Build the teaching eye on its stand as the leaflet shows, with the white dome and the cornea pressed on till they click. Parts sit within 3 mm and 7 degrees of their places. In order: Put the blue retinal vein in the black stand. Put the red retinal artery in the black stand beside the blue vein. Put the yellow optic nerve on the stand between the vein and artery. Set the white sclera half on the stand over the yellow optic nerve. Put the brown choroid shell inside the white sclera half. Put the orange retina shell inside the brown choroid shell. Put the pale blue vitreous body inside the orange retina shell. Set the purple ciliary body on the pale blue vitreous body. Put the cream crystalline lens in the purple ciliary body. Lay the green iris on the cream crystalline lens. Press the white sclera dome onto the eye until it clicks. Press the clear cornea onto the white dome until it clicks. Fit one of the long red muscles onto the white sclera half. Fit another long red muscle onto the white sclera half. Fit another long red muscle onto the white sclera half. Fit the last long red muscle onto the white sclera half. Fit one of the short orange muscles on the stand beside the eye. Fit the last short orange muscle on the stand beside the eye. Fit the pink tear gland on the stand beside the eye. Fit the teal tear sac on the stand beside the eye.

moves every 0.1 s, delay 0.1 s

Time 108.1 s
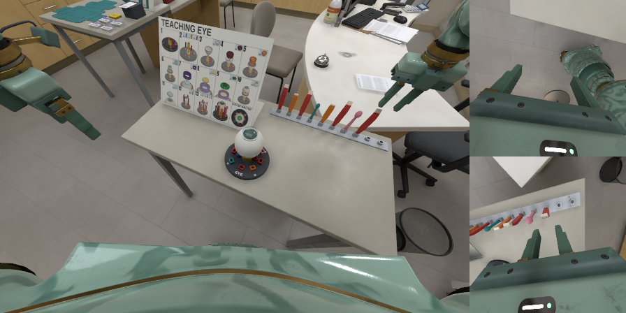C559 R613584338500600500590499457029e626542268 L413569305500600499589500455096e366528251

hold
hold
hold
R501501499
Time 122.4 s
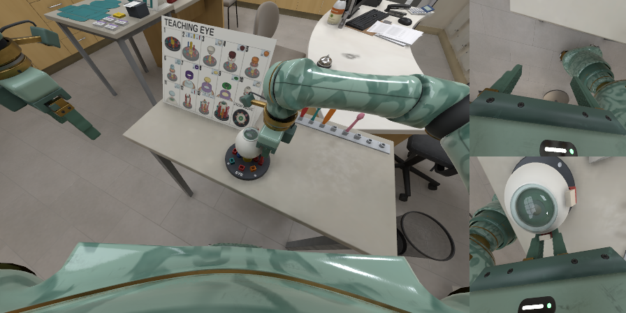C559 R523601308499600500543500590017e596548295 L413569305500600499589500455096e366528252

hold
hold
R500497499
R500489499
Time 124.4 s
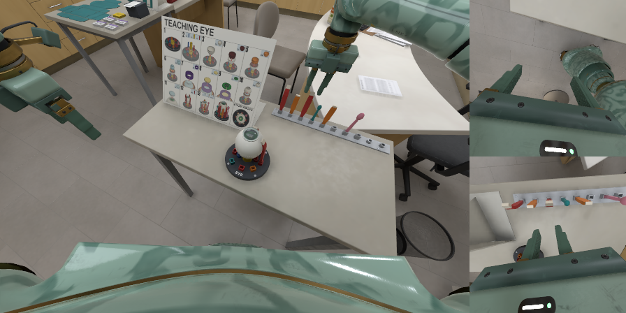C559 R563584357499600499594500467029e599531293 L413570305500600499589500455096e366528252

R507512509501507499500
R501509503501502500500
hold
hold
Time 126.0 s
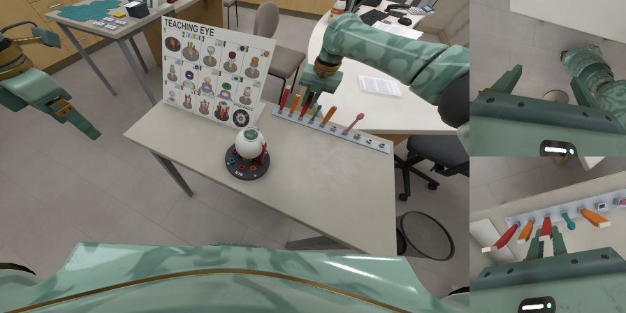C559 R566603361500600500590499456017e595541295 L413570305500600499589500455096e366528252

R500498499
R500491499
R500482499
R498473494
R494469488500499500500
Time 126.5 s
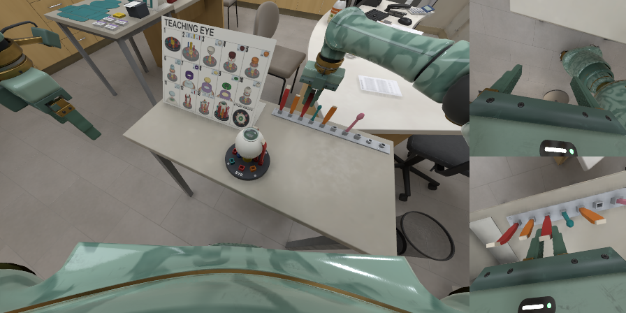C559 R566599361500600500590500456017e596539295 L413570305500600499589500455096e366528252

R487470480500494500500
R481473474500486500500
R476481476500473500500
R473490482499461500500
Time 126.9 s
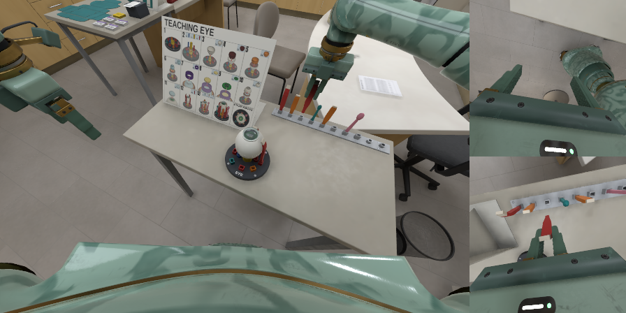C559 R561587353501600501594500465017e601533292 L413570305500600499589500455096e366528252

R472497487499454500500
R473499490500451500500
R474499491500451500500
R473500490500451500500
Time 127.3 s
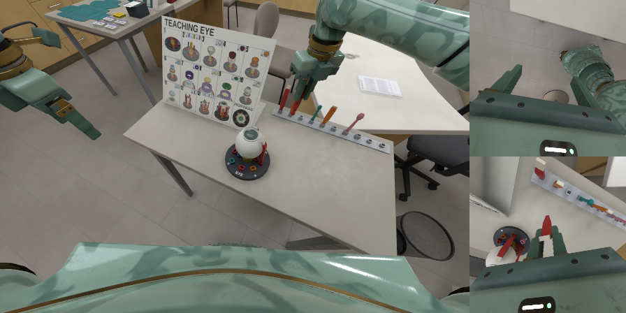C559 R549584347500600500595500530017e599534294 L413570305500600499589500455096e366528252

R473500491500451500500
R473500491500451500500
R473500491500451501500
R473500490501451501500
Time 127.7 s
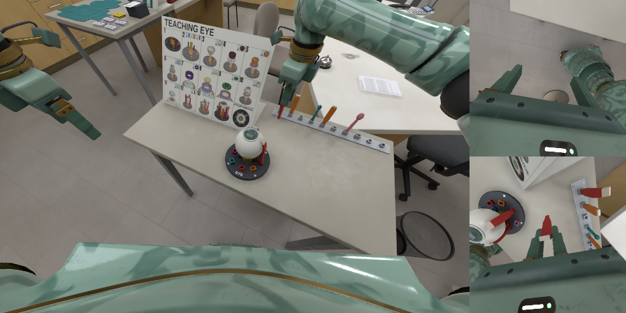C559 R537584343500600500550500587017e593539297 L413570305500600499589500455096e366528252

R474500490501452500500e483515506
R474500491500452500500e480515506
R473500491500451500500e478514506
R473499491500451500500e478513505
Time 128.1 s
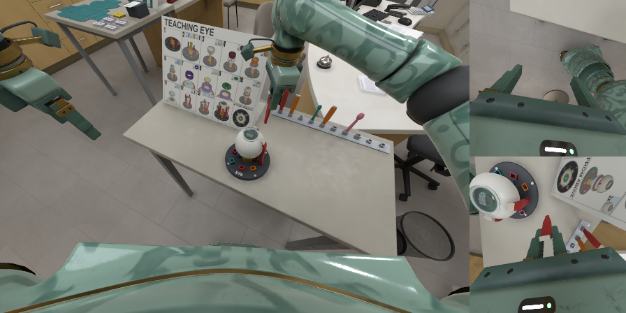C559 R526584339499600500479500598017e585545299 L413570305500600499589500455096e366528252

R474500490500451500500e477513504
R474500490500451500500e476512503
R474500491500451500500e477506503
R473500491500451500500e478499504
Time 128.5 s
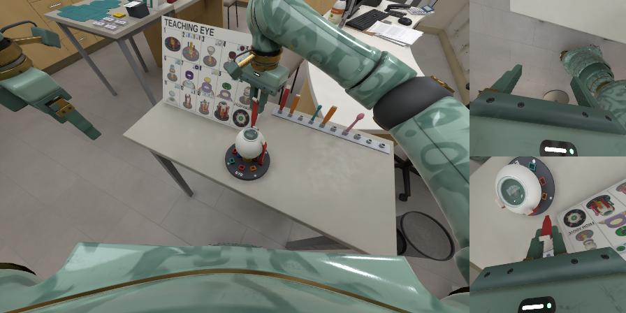C559 R514584335499600498418500558017e575550301 L413570305500600499589500455096e366528252

R473499491501451500500e479500503
R474499490501451501500e479500502
R474499490500451501500e479499501
R475500490500451500500e478499501
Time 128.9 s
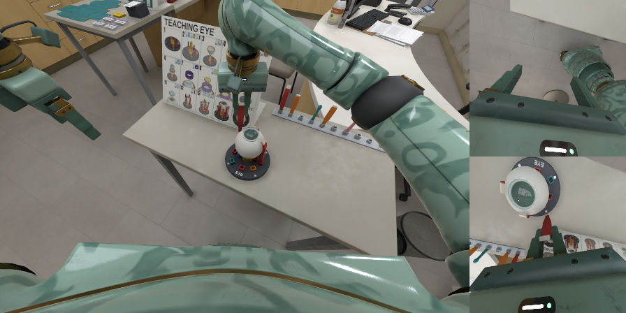C559 R503584331500600499401500487017e566550302 L413570305500600499589500455096e366528252

R477503490500452500500e480501500
R481506489500455500500e485504499
R492511487500463500500e496509498
R502517487500473500500e505517497
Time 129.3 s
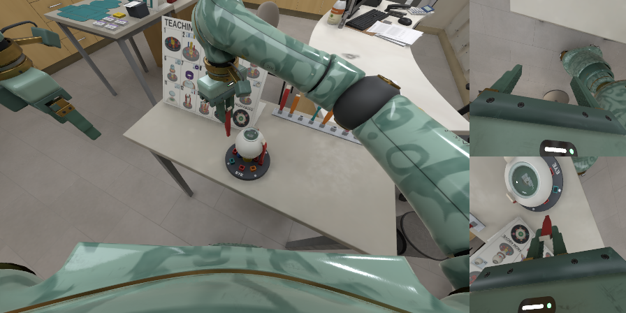C559 R493586327502600499434500425017e557550302 L413570305500600499589500455096e366528252

R510518489500485500500
R513517491500494500500
R509510494
hold
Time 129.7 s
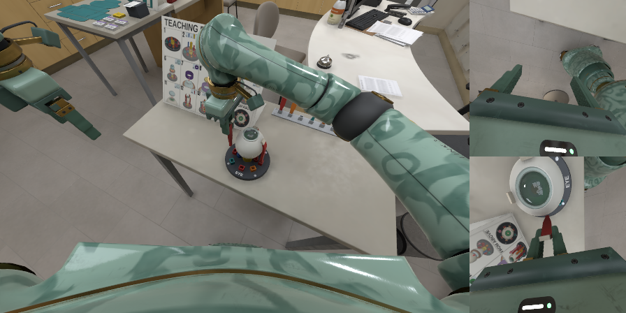C559 R495592322502600499455500410017e561558301 L413570305500600499589500455096e366528252

hold
hold
R505501498
R509502496
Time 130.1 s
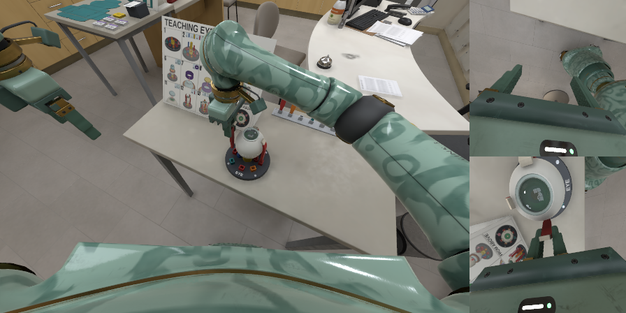C559 R496594321502600499456500410017e562558300 L413570305500600499589500455096e366528252

R507503496500499500500
R502505498
R500509500
R500512500
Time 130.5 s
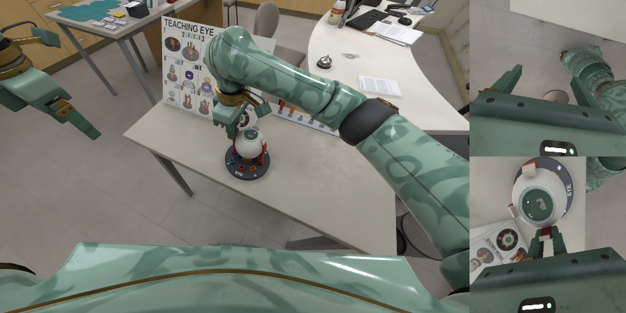C559 R499596320502600499457500410017e565560300 L413570305500600499589500455096e366528252

R500512499
R500510499
hold
R500501500
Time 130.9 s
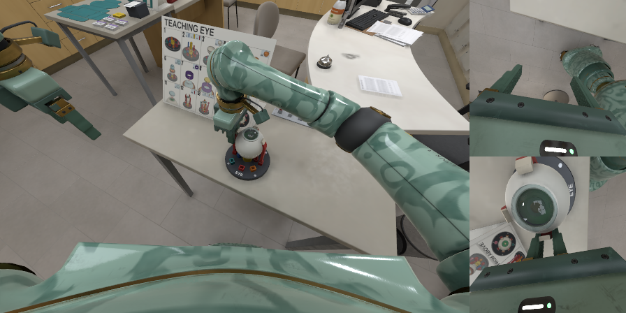C559 R499601320502600499457500410017e565564299 L413570305500600499589500455096e366528252

hold
hold
R500501500500500500510
R500501500500500500508
hold
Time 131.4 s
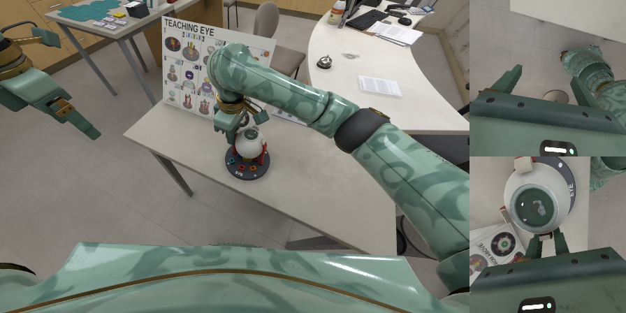C559 R499601320502600499457500410027e564564299 L413570305500600499589500455096e366528252

hold
R500494499
R500484499
R501473500500502500500
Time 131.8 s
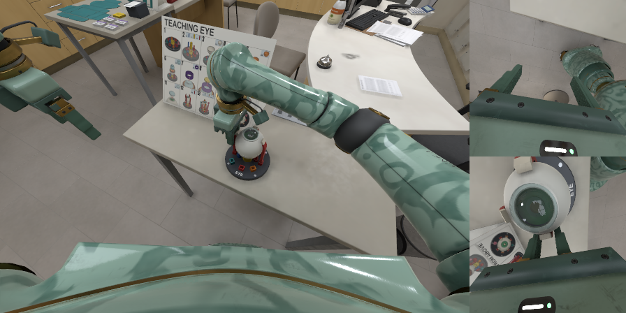C559 R499601320502600499457500410025e564564299 L413570305500600499589500455096e366528252

R501462501500503500500
R504457503500510500500
R508458507500521500500
R512464511500532500500e509463503
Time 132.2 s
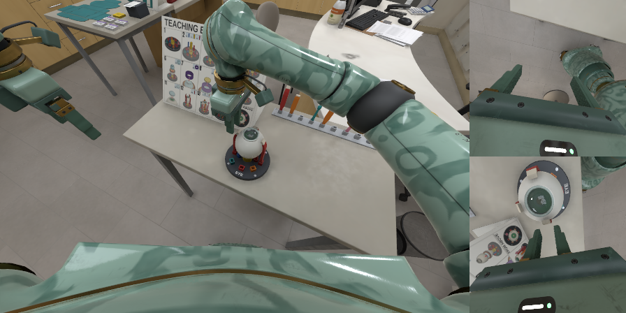C559 R499586321502600499450500413025e566550302 L413570305500600499589500455096e366528252

R514474514500540500500
R516483516500545500500
R517490517500547501500
R517495517500547501500
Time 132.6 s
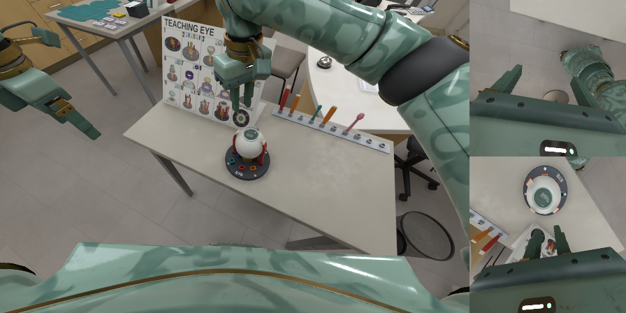C559 R504574326502600499416501446025e571535303 L413570305500600499589500455096e366528252

R517496516500547500500
R517496516500547500500
R517496516500547500500
R517496516500547500500
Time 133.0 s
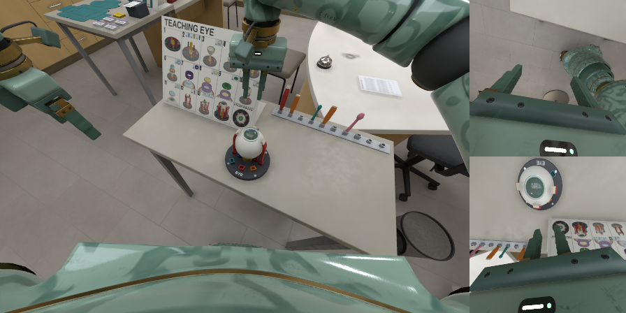C559 R512572335500600498403500524025e576528301 L413570305500600499589500455096e366528252

R517496517500547500500
R517496517500547500504
R516496517500547500500
R516496516500547499500
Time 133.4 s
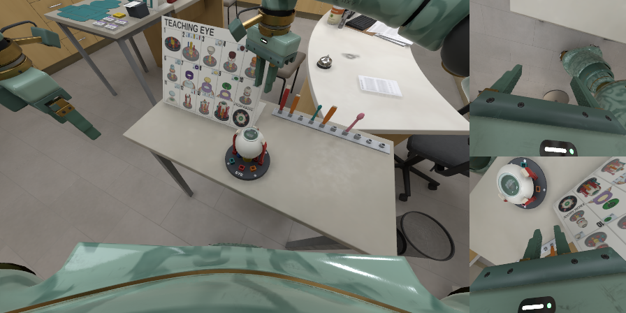C559 R519571341499600499435500576025e579522300 L413570305500600499589500455096e366528252

R517495516500547499500
R517495517500547500500
R517496517500547500500
R517496516500547500500
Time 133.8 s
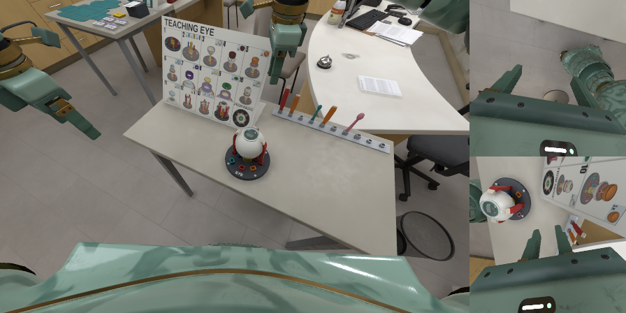C559 R527569350499600499510501599029e579516298 L413570305500600499589500455096e366528252

R516496516500547500500
R517496516500547499500
R517497517500547499500
R517497517500547500500e494507503
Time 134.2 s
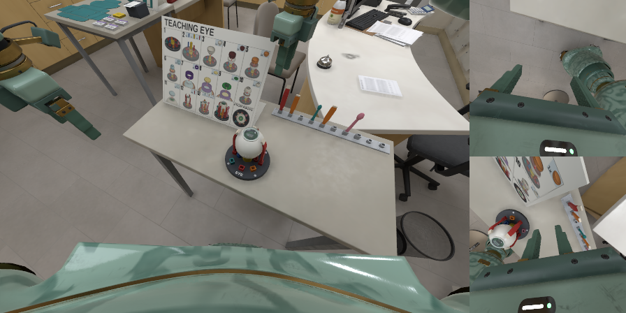C559 R534567357499600500573501568029e576513298 L413570305500600499589500455096e366528252

R517500516500547500500e495514506
R518507516500546500500e494516507
R516515516500545500500e493517506
R513525513500539500500
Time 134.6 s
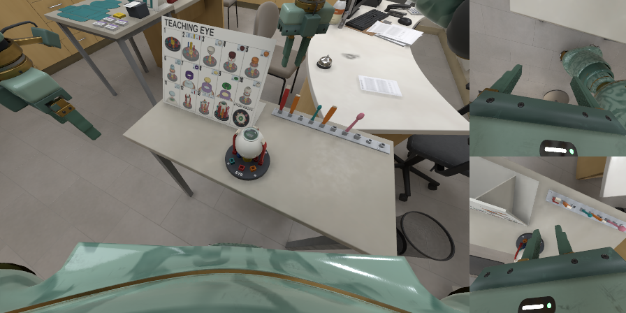C559 R541567364500600500599500513029e573518300 L413570305500600499589500455096e366528252

R511537510500530500500
R508539507500520500500
R504532503500510500500
R501520500
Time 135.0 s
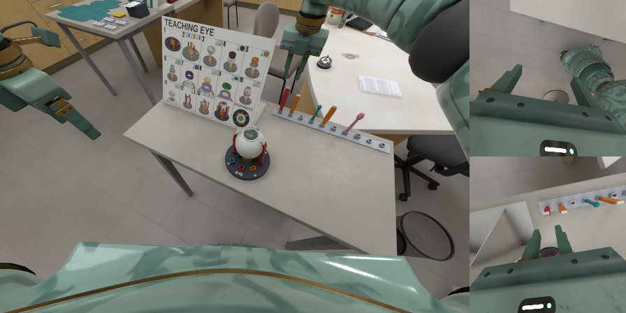C559 R546582370499600499591500459029e571526302 L413570305500600499589500455096e366528252

hold
hold
R500499500
hold
